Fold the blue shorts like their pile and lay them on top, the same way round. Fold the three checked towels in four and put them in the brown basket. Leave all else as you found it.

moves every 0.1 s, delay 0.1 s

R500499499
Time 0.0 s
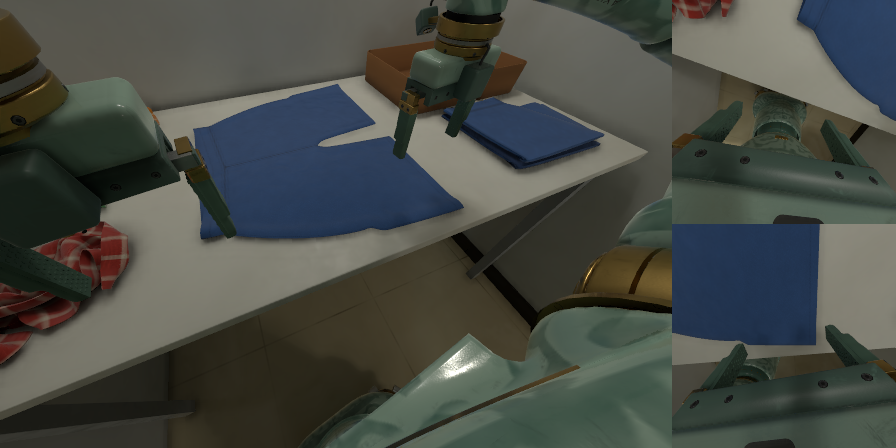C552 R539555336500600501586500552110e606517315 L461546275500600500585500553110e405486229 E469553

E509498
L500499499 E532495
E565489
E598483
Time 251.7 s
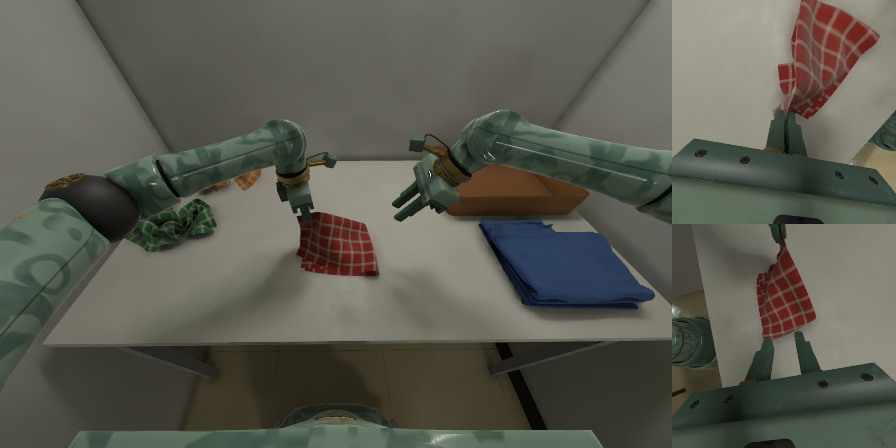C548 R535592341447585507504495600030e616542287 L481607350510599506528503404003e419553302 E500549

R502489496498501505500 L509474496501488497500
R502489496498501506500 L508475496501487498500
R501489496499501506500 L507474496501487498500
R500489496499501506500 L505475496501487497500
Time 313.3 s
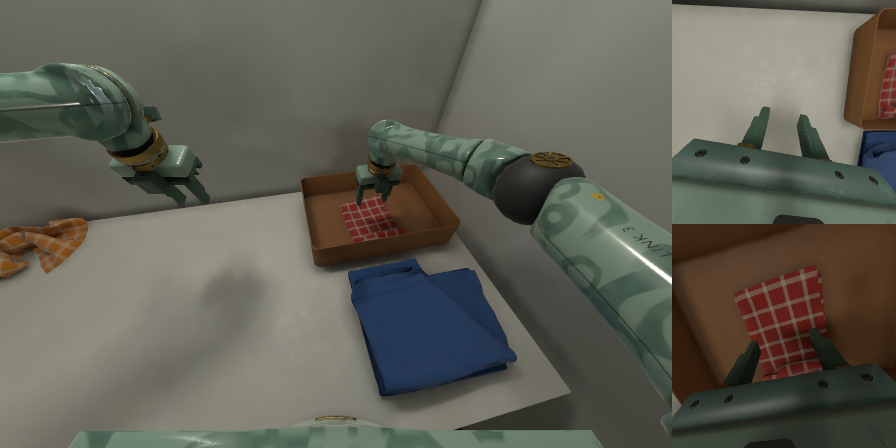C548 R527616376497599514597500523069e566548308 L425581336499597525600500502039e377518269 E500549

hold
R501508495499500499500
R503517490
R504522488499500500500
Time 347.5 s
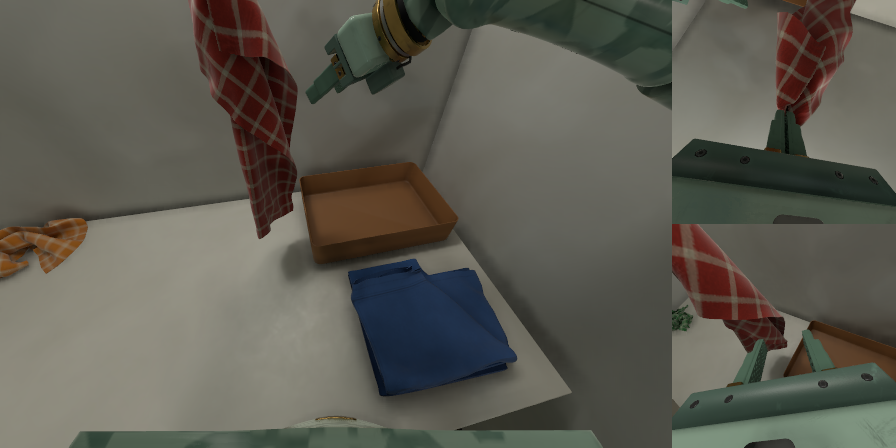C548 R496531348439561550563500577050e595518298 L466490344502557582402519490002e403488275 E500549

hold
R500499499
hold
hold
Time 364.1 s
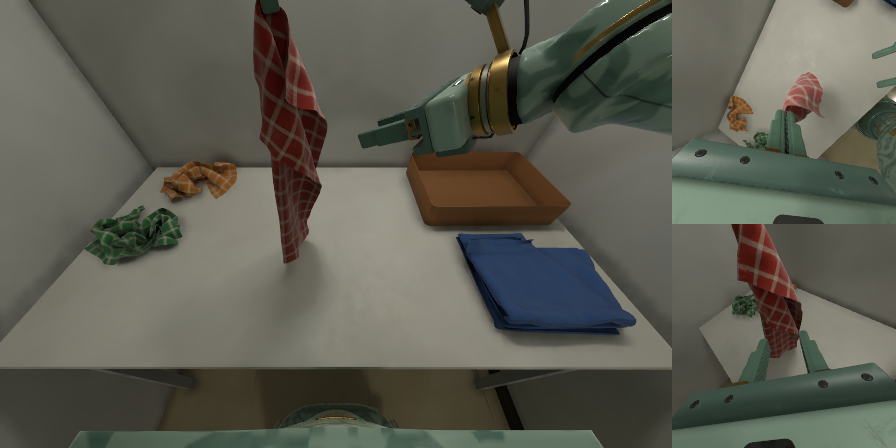C548 R513538328431550553561500579041e619528283 L478508348500594534535532412002e430483283 E500549

hold
hold
hold
hold
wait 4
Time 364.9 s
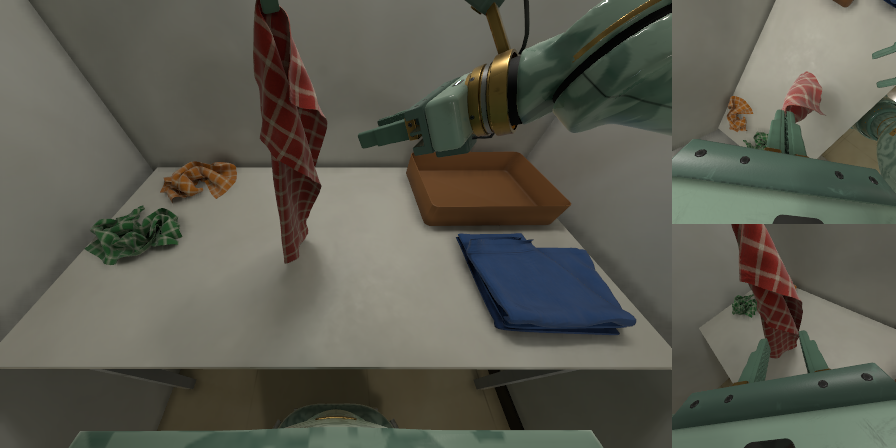C548 R513538328431550553561500579041e619528283 L478508348500594534535532412002e430483283 E500549

hold
hold
hold
R495496497500503500500
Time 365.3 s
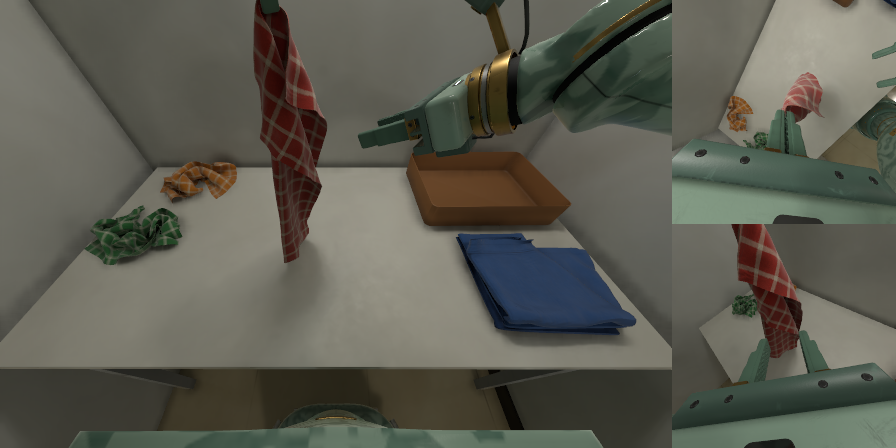C548 R513538328431550553561500579041e619528283 L478508348500594534535532412002e430483283 E500549

R490492494499507499497
R487490493499509499500
R486490494499509499500
R485489495499510499500
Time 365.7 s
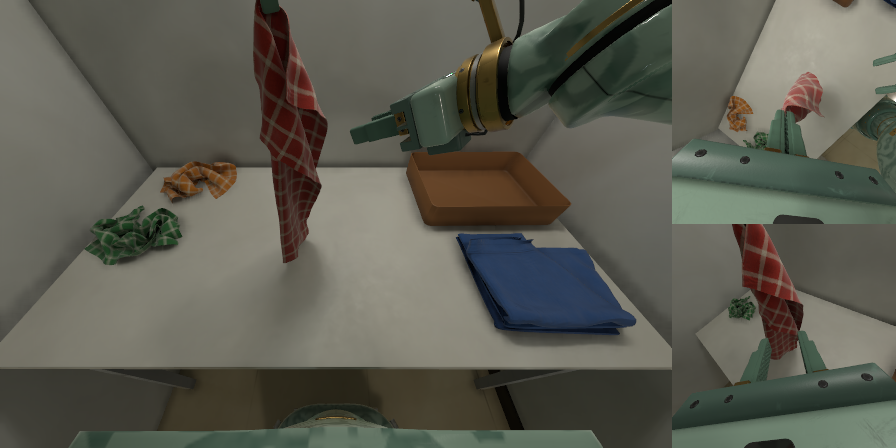C548 R510536327436551558567500574038e615523286 L478508348500594534535532412002e430483283 E500549

R483488495499511498500
R481488496498512498500
R479487497498513498500
R478487498499515499500
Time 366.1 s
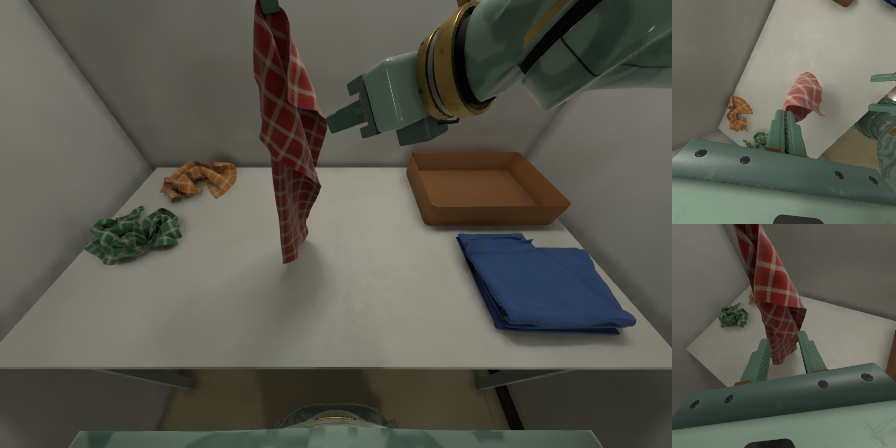C548 R503531325447553566578500562038e603511291 L478508348500594534535532412002e430483283 E500549

R476485500499516499500
R474485503498517499500
R474485506498517499500
R479489509499515499500
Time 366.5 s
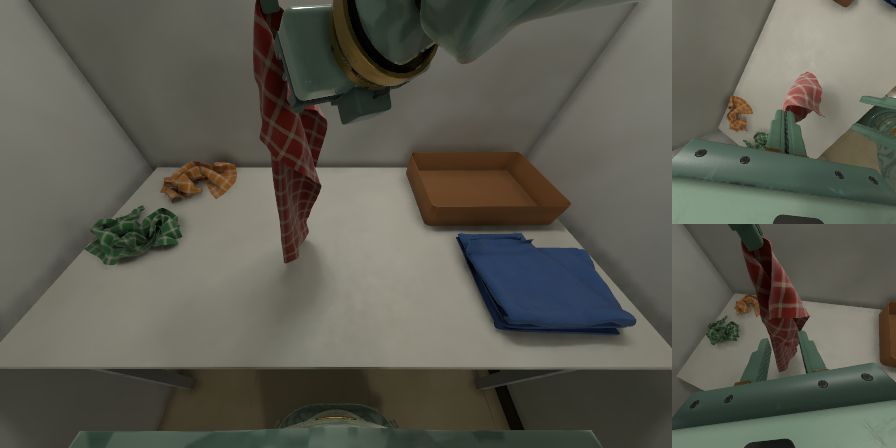C548 R493525325464556575590500543038e584495292 L478508348500594534535532412002e430483283 E500549

R485494511499513500500
R491503514499508500500
R494509516500502500497
R495513517500500500497
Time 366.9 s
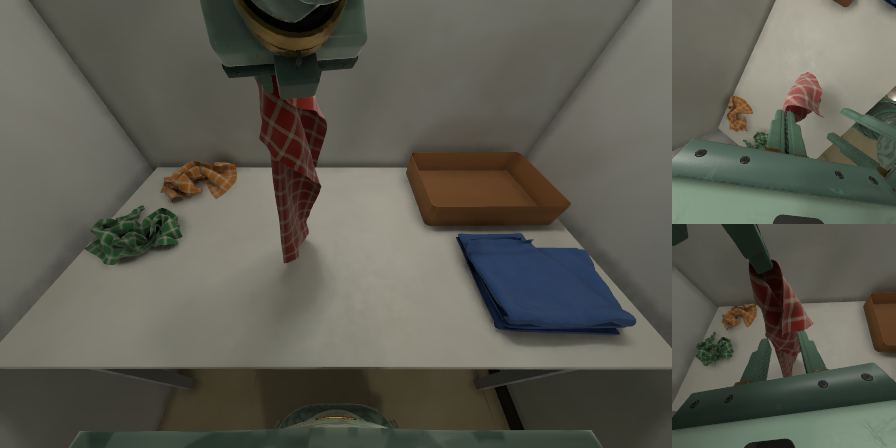C548 R485523330479558579597500525038e569488290 L478508348500594534535532412002e430483283 E500549

R496512516500500500497
R496511514
R496509512
R498505507
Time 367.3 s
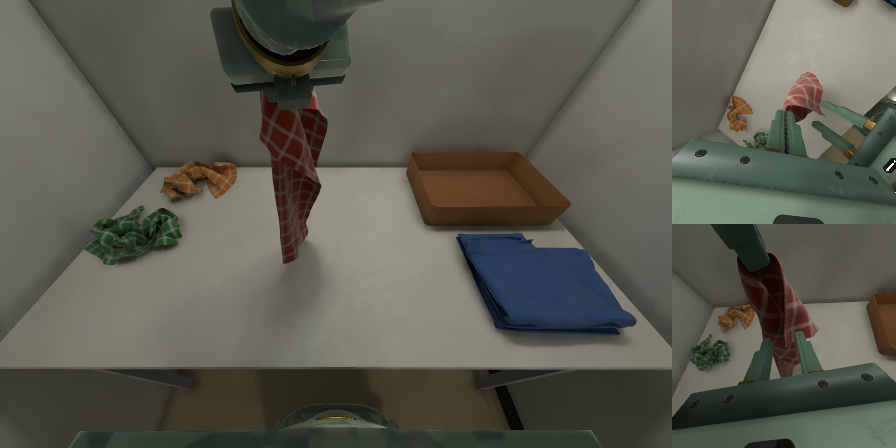C548 R483528337480558579597500525032e567493294 L478508348500594534535532412002e430483283 E500549

hold
hold
hold
hold
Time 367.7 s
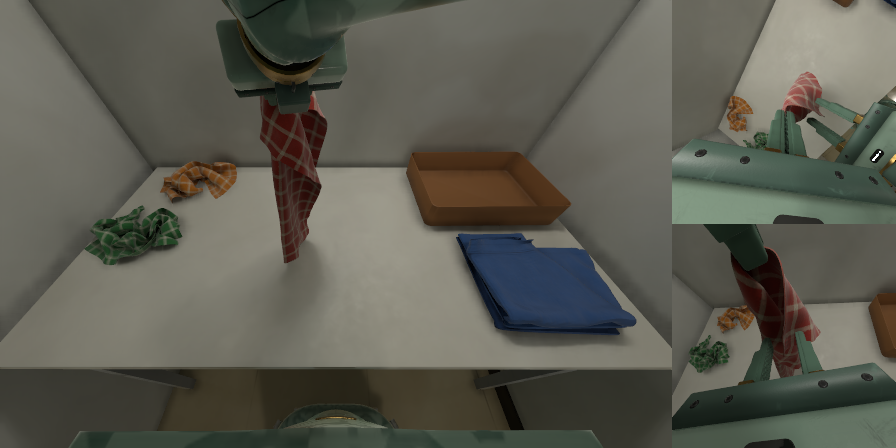C548 R483530339480558579597500525032e566494295 L478508348500594534535532412002e430483283 E500549

hold
R500500499501500500486
hold
hold
